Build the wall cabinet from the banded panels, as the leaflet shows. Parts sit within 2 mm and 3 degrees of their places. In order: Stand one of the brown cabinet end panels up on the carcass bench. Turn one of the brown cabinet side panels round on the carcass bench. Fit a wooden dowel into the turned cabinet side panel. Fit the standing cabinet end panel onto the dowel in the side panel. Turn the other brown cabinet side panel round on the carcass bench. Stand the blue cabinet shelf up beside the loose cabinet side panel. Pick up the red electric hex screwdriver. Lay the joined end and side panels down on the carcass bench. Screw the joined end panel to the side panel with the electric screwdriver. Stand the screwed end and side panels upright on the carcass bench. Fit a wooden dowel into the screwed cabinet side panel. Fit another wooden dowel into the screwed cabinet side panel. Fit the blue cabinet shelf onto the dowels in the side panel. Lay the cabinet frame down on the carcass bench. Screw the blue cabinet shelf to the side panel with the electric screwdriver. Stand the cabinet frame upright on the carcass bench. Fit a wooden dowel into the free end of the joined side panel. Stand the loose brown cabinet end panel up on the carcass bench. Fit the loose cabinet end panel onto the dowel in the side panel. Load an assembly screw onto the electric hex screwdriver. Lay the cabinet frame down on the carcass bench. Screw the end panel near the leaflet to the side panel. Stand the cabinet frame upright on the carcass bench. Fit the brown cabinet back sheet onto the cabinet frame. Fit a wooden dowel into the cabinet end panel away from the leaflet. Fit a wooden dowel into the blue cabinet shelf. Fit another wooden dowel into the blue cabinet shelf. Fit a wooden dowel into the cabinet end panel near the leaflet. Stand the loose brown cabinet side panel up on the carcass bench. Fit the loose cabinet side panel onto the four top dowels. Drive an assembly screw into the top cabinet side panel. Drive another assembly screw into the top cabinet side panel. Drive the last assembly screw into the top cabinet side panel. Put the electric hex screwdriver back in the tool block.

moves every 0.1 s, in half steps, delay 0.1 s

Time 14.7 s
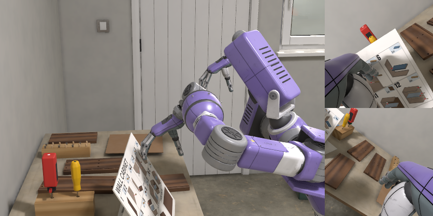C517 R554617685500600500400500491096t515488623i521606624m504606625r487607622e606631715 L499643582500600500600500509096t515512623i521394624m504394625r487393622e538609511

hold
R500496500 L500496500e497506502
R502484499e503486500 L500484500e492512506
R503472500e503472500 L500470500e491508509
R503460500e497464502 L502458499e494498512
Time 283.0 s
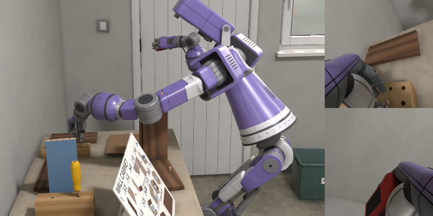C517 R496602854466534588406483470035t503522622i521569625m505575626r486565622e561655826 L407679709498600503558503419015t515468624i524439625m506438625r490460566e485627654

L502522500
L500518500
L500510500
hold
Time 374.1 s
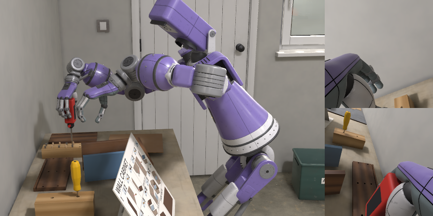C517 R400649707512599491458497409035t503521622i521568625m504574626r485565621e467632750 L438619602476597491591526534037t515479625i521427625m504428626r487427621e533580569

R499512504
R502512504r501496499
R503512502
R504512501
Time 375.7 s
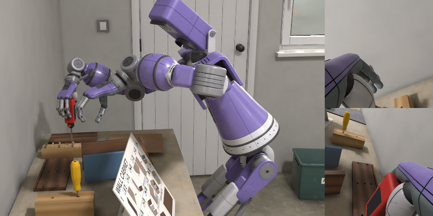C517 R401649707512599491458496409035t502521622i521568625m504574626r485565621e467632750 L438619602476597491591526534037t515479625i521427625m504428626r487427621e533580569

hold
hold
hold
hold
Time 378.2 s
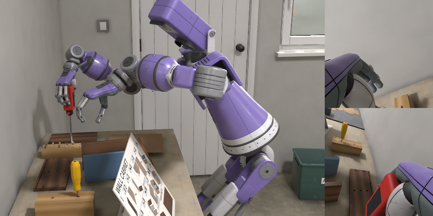C517 R400633707512599491458497409035t502522622i521568625m504574626r485565621e463623749 L439619601477597492591525533040t515480624i521426625m504426626r487425621e535581568

R485430494513492519500 L560498447505518489500
R486442495511494515500 L567500442508520486500
R490460497506496512500 L569500439506520485500
R493480500 L565500444506520485500
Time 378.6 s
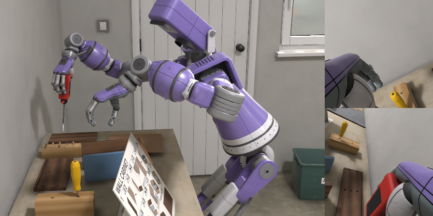C517 R396621706499600499463499407035t502522622i521568625m504574626r485565621e461613747 L452618590484599498596516522042t515481624i521425625m504425626r487424621e547599565

R497492500500500503500 L559498449505518486500
R500498500 L544498463503514490500
L529498474501508491500
L515498486501504496500
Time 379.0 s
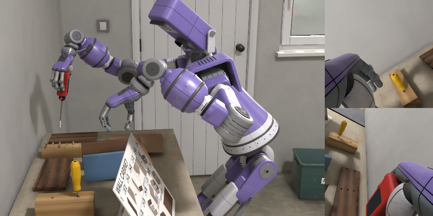C517 R395618706496600500464499407035t502522622i521568625m504574626r485565621e460611747 L464618580493600504599507509042t515481624i521425625m504425626r487424621e553613566

hold
hold
hold
B497500500
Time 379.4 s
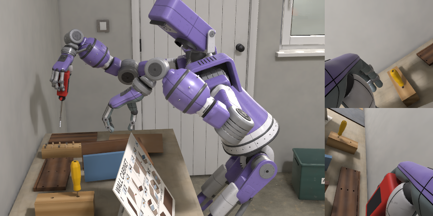C517 R395618706496600500464499407035t502522622i521568625m504574626r485565621e460611747 L466618578495600505600505507042t515481624i521425625m504425626r487424621e553614566

B488503500
B476506500
B464508501
B454511501
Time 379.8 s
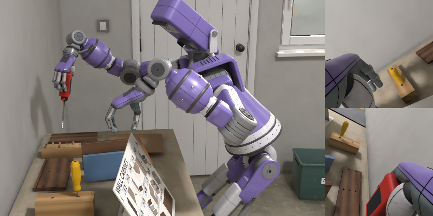C517 R400619706497600500464499407035t502522622i521568625m504574626r485565621e466611746 L471618578495600504600504507042t515481624i521425625m504425626r487424621e558614566

B447513501
B442513501
B439514502
B439514502
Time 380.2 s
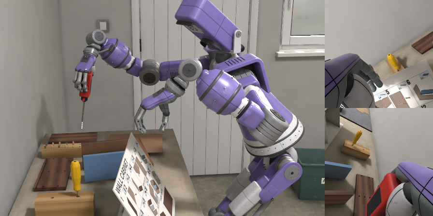C517 R423618702497600500464499407035t502522622i521568625m504574626r485565621e488611743 L495618574495600505600505508042t515481624i521425625m504425626r487424621e582614562

B443513501
B449512501
R497500500 B459510501
B468507501
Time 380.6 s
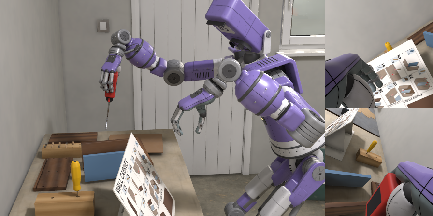C517 R450618697496600500465499406035t502522622i521568625m504574626r485565621e514611739 L522618570495600505600505508042t515481624i521425625m504425626r487424621e608614559

B481504500
B492502500
hold
hold
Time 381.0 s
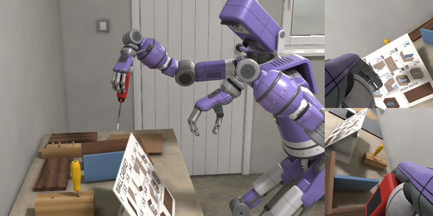C517 R460618696496600500465499406035t502522622i521568625m504574626r485565621e524611737 L532618569494600505600505508042t515481624i521425625m504425626r487424621e618614558

hold
hold
hold
hold
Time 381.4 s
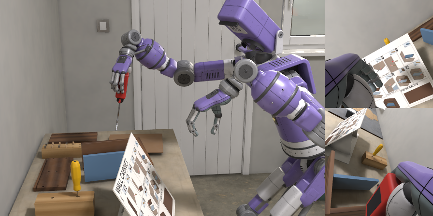C517 R459618696496600500465499406035t502522622i521568625m504574626r485565621e523611737 L531618569495600505600505508042t515481624i521425625m504425626r487424621e618614558

hold
R519506504499496504500 L497518510504508505500
R542516511496492509500 L496540522508518509500
R563526519494488515500e530584554 L494556532512526511500
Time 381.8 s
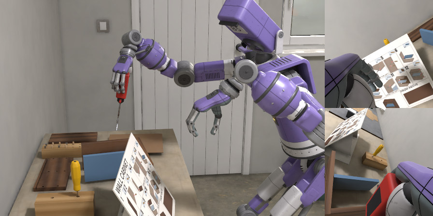C517 R460619696495600500466498406035t502522622i521568625m504574626r485565621e524614738 L531620570493600506600506506042t515481624i521425625m504425626r487424621e619615558

R581532522491482518500e542588571 L490564537515530513500
R594540524490480520500e555592570 L492570538515530516500
R598542522490480520500 L490572540515530516500
R595542523492480521500 L488568541512532514500
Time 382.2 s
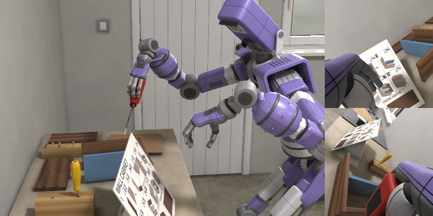C517 R476626700481598492478488403035t502522622i521568625m504574626r485565621e533633752 L528634578486597518598517486042t515481624i521425625m504425626r487424621e622628562

R595542523492478521500 L481564543511534513500
R597538510493476520500 L472556551509534512500
R596530491495476516500 L463546560504534508500
R584516463502474511500 L453534567498536506500
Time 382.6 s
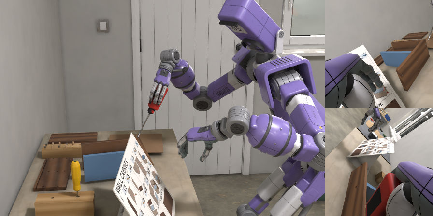C517 R497635704467593482496480402035t502522622i521568625m504574626r485565621e549650763 L524647589483594530589528464042t515481624i521425625m504425626r487424621e621636565

R569500437508474506500e489508472 L444522573492536504500e419484488
R548488421513478499500e456482462 L441510571489532502500e406498500
R537480416515482496500e439458465 L441504571487530501500
R531474414515482496500e435448457 L439500572487530501500
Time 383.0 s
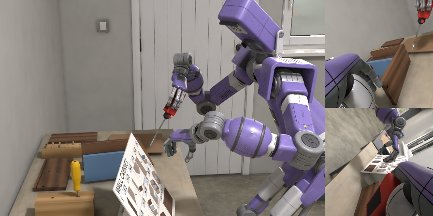C517 R513636691465592481515486402035t502522622i521568625m504574626r485565621e549652759 L513653604489595530575528440042t515481624i521425625m504425626r487424621e605634564

R532474407515482496500e433440446 L435498579484532501500
R528480409515482496500e441446435 L432498582484534501500
R522490417515484496500e455456432 L434500580484534501500
R508504439508488499500e473466465 L434500583483534503500
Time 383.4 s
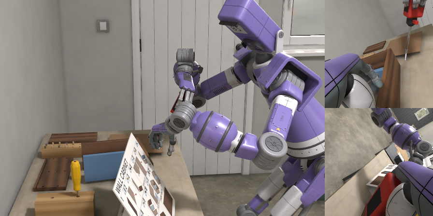C517 R519632672470595489528497404035t502522622i521568625m504574626r485565621e535640747 L499654621496598521558520421042t515481624i521425625m504425626r487424621e579638573

R493518472502494501500e494488501 L435500581483534503500
R489518495 L433500585484534501500
L433502585484534501500
L441514573484530501500
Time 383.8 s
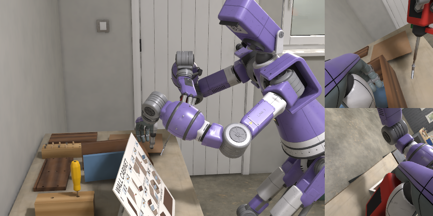C517 R520635664471595491533502406035t502522622i521568625m504574626r485565621e532636743 L484654639500600510534509406042t515481624i521425625m504425626r487424621e555634590

R500498500 L448528564487526501500
L468538541492516501500
L487540515
L497528500
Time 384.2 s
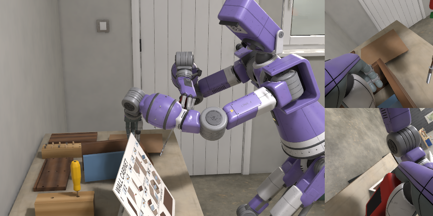C517 R519635664471595491533501406035t502522622i521568625m504574626r485565621e533637743 L473659652501600500515500401042t515481624i521424625m504425626r487424621e542627608

L501510498
hold
hold
hold
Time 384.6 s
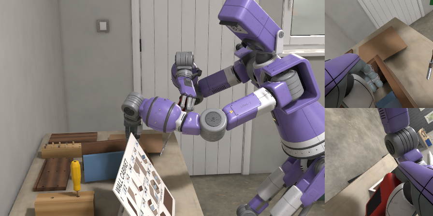C517 R519635664471595491533501406035t502522622i521568625m504574626r485565621e533637743 L473663652500600500515500401042t515481624i521424625m504425626r487424621e542628609

L500518497t500498500i500501500m500502500r500501500
L500536497t500496499i500502499m500502499r500504500
L500544500t501483497i500509499m500505499
L500548500t500499500i500501500m500501500
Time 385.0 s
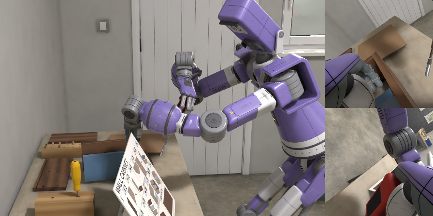C517 R519635664471595491533501406035t502522622i521568625m504574626r485565621e533637744 L473667652500600500515500401039t515480624i521426625m504426626r487426621e543630609

L500552500502500501500t501489498i500506499m500505499
L500552500t499507501i500499500m500500501
L502552501i500499501m500499500
L502548501m500498500
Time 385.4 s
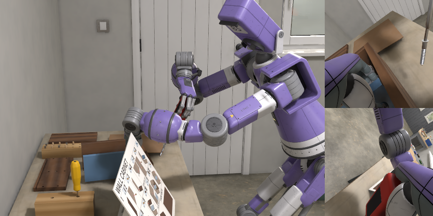C517 R519635664471595491533501406035t502522622i521568625m504574626r485565621e533637744 L473678652500600501515501401025t516470623i521431624m504430625r487428621e544634611

L500542500t500503501
L498532499
L500518500
hold
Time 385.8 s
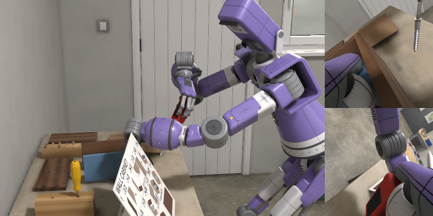C517 R519635664471595491533501406035t502522622i521568625m504574626r485565621e533637744 L473687652500600501515501401035t515478624i521429626m504428625r487428621e545637613

hold
hold
Lt500494500i500506500m500504501r500504500
Rt511548478r502497499
Lt500494500i500507500m500505500r500505500
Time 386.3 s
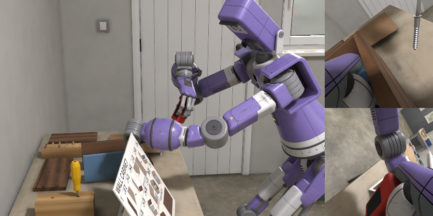C517 R519635664471595491533501406035t502522622i521568625m504574626r485565621e533637744 L473688652500600501515501401029t515475625i521432626m504430626r487430621e545637613

Lt500495500i500507500m500506500r500504500
Lt500495500i500507500m500506500r500504500
Lt500495500i500502500m500506500r500504500
Lt500495500i500501499m500506500r500504500
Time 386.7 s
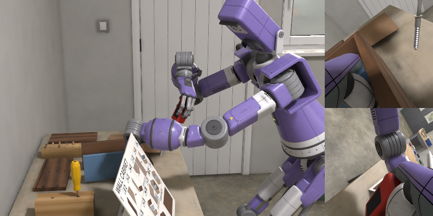C517 R519635664471595491533501406035t503521622i521568625m504575626r485565621e533637744 L473688652500600501515501401016t515469625i521437627m504437626r487436621e545637613

Lt500495500m500504500r500504500
Lt500498499i500505499m500502499r500506500
Lt501490496i500510497m500504497r500507500
Lt502480492i499515495m500507496r500503499
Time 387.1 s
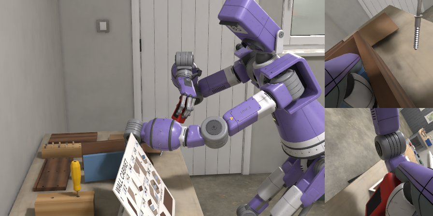C517 R519635664471595491533501406035t503521622i521568625m504575626r485565621e533637744 L473688652500600501515501401013t515466625i521438626m504439626r487441622e545637613

Lt503474489i499517494m500509496r501504498
Lr501504498
Lm501508497r501503499
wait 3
L500504497
L500510497
L502514497
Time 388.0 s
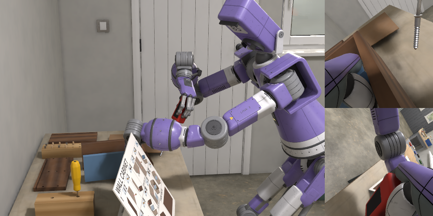C517 R519635664471595491533501406035t503521622i521568625m504575626r485565621e533637744 L473688652500600501515501401010t515465624i521439626m504440625r488441622e544637614

L502520497
L501522496
L502524497
L502526497
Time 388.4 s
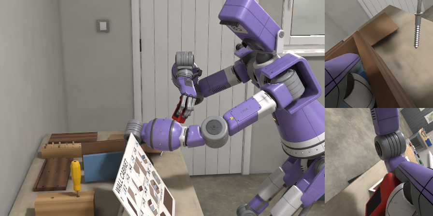C517 R520635664471595491533501406035t503521622i521568625m504575626r485565621e533637744 L473688653499600501515501401010t516465624i521440626m504441625r488442621e544637614

L501528496
hold
hold
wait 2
R485508497500500503500
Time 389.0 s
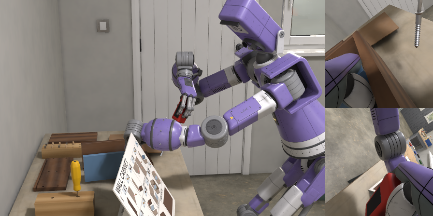C517 R520635664471595491533501406035t503521622i521568625m504575626r485565621e533637744 L473689653499600501515501401010t516466624i521440625m504441625r488442621e544637614

R475516494499498504500
R469520492499498504500
R467522491501498506500
R469520492501498506500
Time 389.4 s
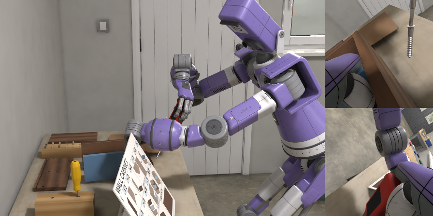C517 R516638663468594490534502406035t503521622i521568625m504575626r485565621e533638744 L473689653499600501515501401010t516466624i521440625m504441625r488442621e544637614

R478514493499498504500
R485508497
hold
L504528495500500497500
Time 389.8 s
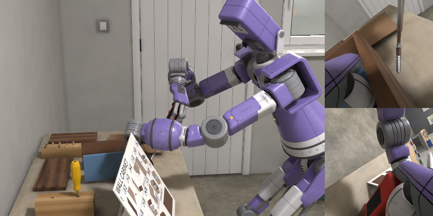C517 R511641662465593490535503406035t503521622i521568625m504575626r485565621e534639743 L473689653499600501515501401010t516466624i521440625m504441625r488442621e544637614

hold
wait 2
R496500499
R494500498
hold
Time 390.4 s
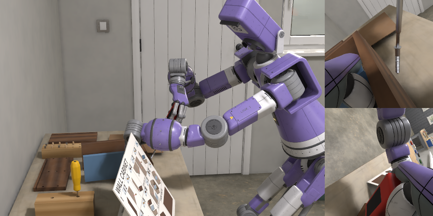C517 R511641662465593490535503406035t503521622i521568625m504575626r485565621e534639743 L473689653499600501514501401010t516466624i521440625m504441625r488442621e544637614

hold
hold
R500500497499500504500
R504502495501498508500
R508506496502498511500
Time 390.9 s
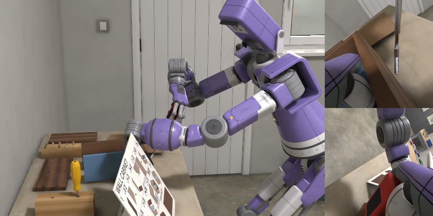C517 R511641661464593490535503406035t503521622i521568625m504575626r485565621e534639743 L473689653499600501514501401010t516466624i521440625m504441625r488442621e544637614

R510510497502498514500
R514516498503496517500
R521522498503496520500
R524528501503496522500
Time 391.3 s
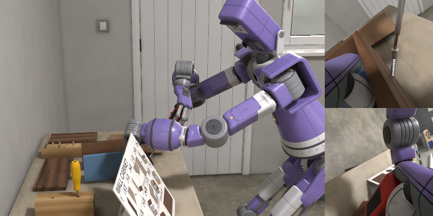C517 R513644661455589491536509407035t503521622i521568625m504575626r485565621e535640744 L473689653499600501514501401010t516466624i521440625m504441625r488442621e544637614

R527532500504494525500m499480493r501496499
R530538503504492528500
R530544503505492531500
R532550504505492534500
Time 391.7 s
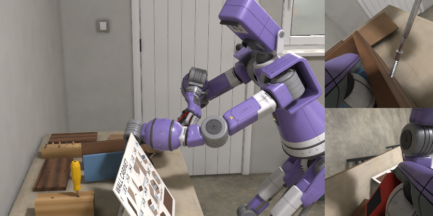C517 R519650661439578491537519409035t503521622i521568625m504575626r485565621e539645748 L473689653499600501514501401010t516466624i521440625m504441625r488442621e544637614

R531552505504494535500
R527554507504492535500r501498499
R521558508506492536500
R517560507506492536500r502497499
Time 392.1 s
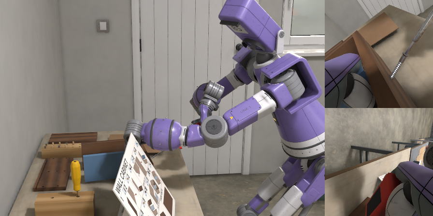C517 R526661662420560489536532412035t503521622i521568625m503575626r485565621e547652754 L473689653499600501514501401010t516466624i521440625m504441625r488442621e544637614

R514560508504492535500r502495499
R507562510504492535500
R503562512504492535500
R499556512505494531500r501497499
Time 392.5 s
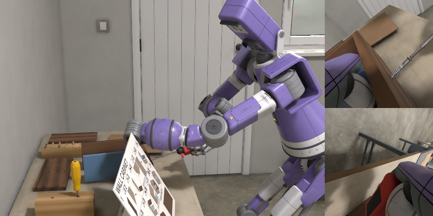C517 R529674664408536486530544415035t503521622i521568625m503575626r485565621e558659761 L473689653499600501514501401010t516466624i521440625m504441625r488442621e544637614

R495548511505494526500
R490532507503496520500
R488520503502498511500r502496499
R490510500501498506500
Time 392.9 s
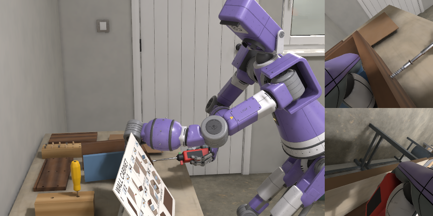C517 R528683666403517483524552418035t503521622i521568625m503575626r485565621e566661766 L473689653499600501515501401010t516466624i521440625m504441625r488442621e544637614

R490504500
R491500498
R491500498
hold
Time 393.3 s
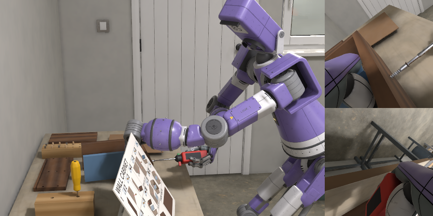C517 R526684666403515482523553418035t503521622i521568625m503575626r485565621e566661766 L473689653499600501514501401010t516466624i521440625m504441625r488442621e544637614

hold
hold
R494500498
R490500497
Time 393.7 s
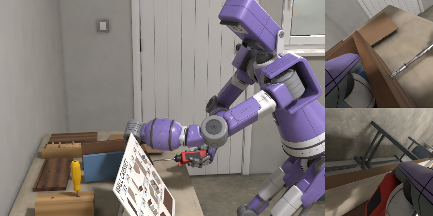C517 R526684666403515482523553418035t503521622i521568625m503575626r485565621e566661766 L473689653499600501514501401010t516466624i521440625m504441625r488442621e544637614

R485502497
R482502497
R480502497
R477502498
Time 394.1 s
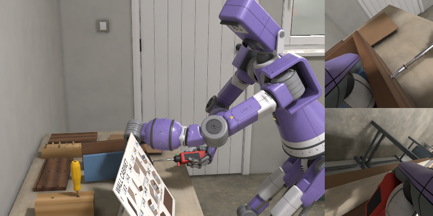C517 R525685666403515482523553418035t503521622i521568625m503574626r485565621e565661766 L473689653499600501515501401010t515466624i521440625m504441625r488442621e544637614

R474500498
R475500497 L505530496
R475500497t517550477m501480493r503493498
R472500497 L505530496
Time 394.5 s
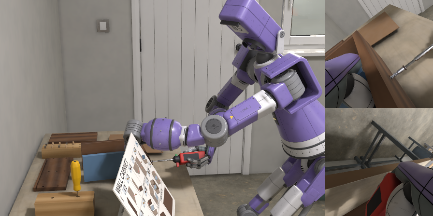C517 R524685665403514482523553419035t503521622i521568625m503574626r485565621e565661766 L472689652499600501515501401010t515466624i521440625m504441625r488442621e544636615

hold
R474500498500502497500 L505532496
R474502498
R474502498
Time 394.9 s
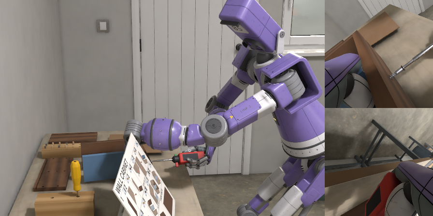C517 R523685665403514482523553419035t505521623i522568625m505574626r486565621e565661765 L472689652499600501515501401010t515466624i521440625m504441625r488442621e544636615

R473502500
R474502498 L507532498
R474502498
R472502497
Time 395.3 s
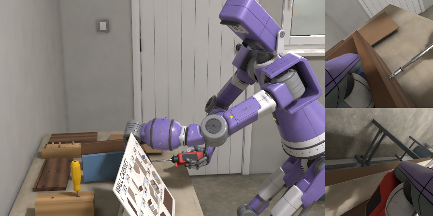C517 R523685665403513482522554419035t504521623i522568625m505574626r486565621e564661765 L472689652499600501515501401010t515466624i520440625m504441625r488442621e544636615

hold
R473502500
R473502500
R474502498
